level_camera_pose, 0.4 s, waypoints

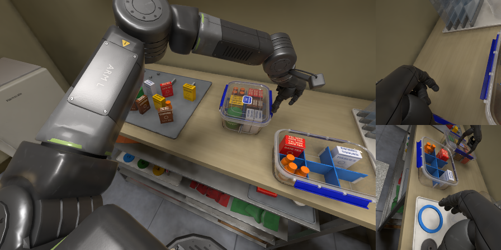R 633 314 9, -1 100 0, -66 -1 75, 96, tips 15 -12 123, 21 106 124, 4 106 125, -13 107 122, -28 104 102. L 310 355 407, 3 100 2, -90 3 -43, 40, tips 15 -9 125, 15 -85 126, 6 -43 74, -10 -40 66, -21 -39 60. Base. Head 34 43. Camera 1335, -4 73 68, 100 5 0
R658579252499600500434499575096t500500500i500500500m500500500r500500500l500500500 L577589352503600502410503457040t500500500i500500500m500500500r500500500l500500500 B500500500 E500500

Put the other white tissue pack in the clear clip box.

R658578252500600500434500575096 L543588369501600502443502418041
